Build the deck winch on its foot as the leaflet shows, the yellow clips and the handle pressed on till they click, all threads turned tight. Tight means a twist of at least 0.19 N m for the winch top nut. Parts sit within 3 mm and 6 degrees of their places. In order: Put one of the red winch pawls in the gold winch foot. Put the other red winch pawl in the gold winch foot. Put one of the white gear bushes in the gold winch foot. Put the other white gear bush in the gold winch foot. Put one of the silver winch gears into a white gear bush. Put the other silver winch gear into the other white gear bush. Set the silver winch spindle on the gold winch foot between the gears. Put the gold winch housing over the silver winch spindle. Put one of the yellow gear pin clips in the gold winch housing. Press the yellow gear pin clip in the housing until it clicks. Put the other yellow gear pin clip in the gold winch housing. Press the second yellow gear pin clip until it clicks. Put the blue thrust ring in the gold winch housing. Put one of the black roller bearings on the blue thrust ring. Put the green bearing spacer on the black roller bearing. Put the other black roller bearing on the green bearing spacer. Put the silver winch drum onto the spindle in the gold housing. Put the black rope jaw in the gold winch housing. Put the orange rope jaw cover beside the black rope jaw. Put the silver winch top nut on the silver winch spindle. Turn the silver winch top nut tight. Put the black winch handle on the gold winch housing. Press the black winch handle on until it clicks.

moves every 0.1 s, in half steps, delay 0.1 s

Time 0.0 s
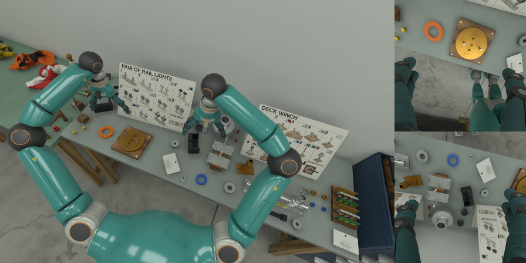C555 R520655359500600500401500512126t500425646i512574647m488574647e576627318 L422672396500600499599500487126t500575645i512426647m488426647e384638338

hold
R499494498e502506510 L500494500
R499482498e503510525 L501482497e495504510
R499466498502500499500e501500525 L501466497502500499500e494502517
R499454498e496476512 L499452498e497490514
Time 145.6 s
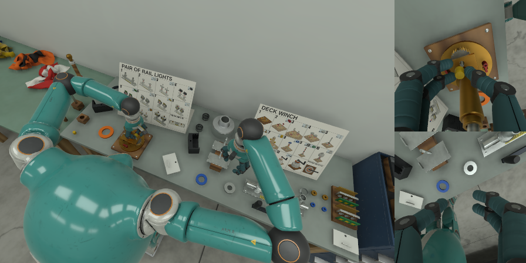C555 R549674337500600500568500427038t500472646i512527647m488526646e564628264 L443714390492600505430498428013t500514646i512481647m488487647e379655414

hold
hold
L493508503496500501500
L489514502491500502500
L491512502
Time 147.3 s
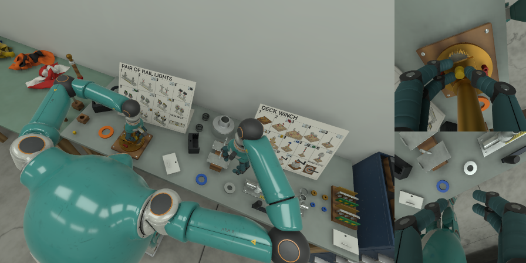C555 R549674337500600500568500427038t500472646i512527647m488526646e564628264 L442719390491600502431495428013t500514646i512481647m488487647e377659413

L500510500
hold
hold
hold
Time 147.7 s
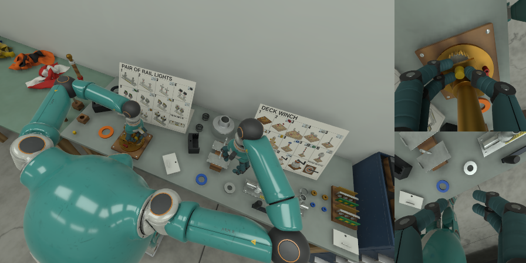C555 R549674337500600500568500427038t500472646i512527647m488526646e564628265 L442720390491600502431495428013t500514646i512481647m488487647e377660413

Lt500500499m500501500
Lt500499500m500501500
Lt500502500i500498500m500498500
Lt500503500i500497500m500497500
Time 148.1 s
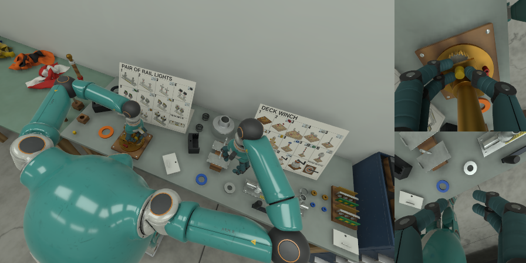C555 R549674337500600500568500427038t500472646i512527647m488526646e564628264 L442720390491600502431495428014t500515646i512481647m488487647e377660413

Lt500504500i500495500m500496500
Lt500508500i500494500m500493500
Lt500506500i500498500
Lt500503499i500502499
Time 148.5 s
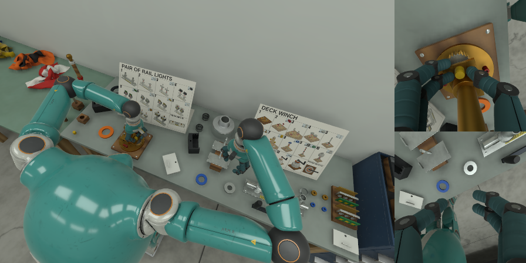C555 R549674337500600500568500427038t500472646i512527647m488526646e564628265 L442720390491600502431495428022t500519646i512477647m488483647e377660413

Lm500499499
Li500503500
L502492502500500498500
L504478509505500497500
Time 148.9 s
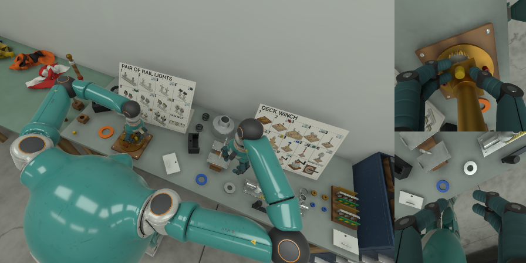C555 R549674337500600500568500427038t500472646i512527647m488526646e564628264 L442720390491600502431495428026t500522645i512479646m488479646e377660413

L509474516507502497500
L514484523507502497500
L514498523
L508506512502500498500
